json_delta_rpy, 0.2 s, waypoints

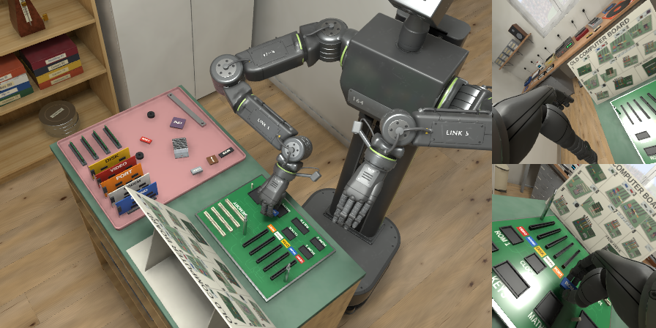R 468 -99 50, -1 1 -100, 100 -7 -1, 13, tips 13 25 105, 19 50 105, 6 49 105, -8 35 51, -18 34 45. L 515 111 330, 0 0 -100, -100 0 0, 81, tips 13 10 103, 18 -89 104, 3 -90 105, -11 -90 102, -24 -88 86. Base. Camera 1149 266 1202, -52 -35 -78, -61 79 4

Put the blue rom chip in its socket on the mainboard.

{"right": {"position": {"x": 0.3, "y": 50.6, "z": 1.0}, "rotation": {"roll": -0.8, "pitch": -0.4, "yaw": -3.8}, "grip": 0.00, "thumb": {"thumb_x": 0.9, "thumb_y": 6.4, "thumb_z": -1.5}, "index": {"index_x": 0.2, "index_y": -2.7, "index_z": -0.5}, "middle": {"middle_x": -0.3, "middle_y": -3.5, "middle_z": -1.5}, "ring": {"ring_x": -0.1, "ring_y": -0.5, "ring_z": 0.4}, "little": {"little_x": 0.2, "little_y": 0.0, "little_z": -0.1}}, "left": {"position": {"x": 0.0, "y": 0.8, "z": 0.0}, "rotation": {"roll": -0.1, "pitch": 0.0, "yaw": 0.0}}, "base": {"forward": -0.1, "left": -0.2, "turn_left": 0.0}}
